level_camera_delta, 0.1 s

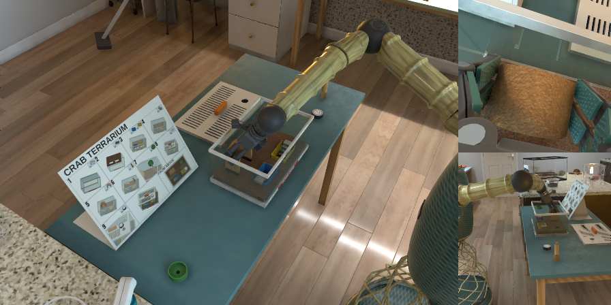R 24 998 1010, -44 85 29, 54 0 84, 89. Base. Camera 1102, 0 71 71, 100 0 0

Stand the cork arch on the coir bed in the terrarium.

R500502500500500500496
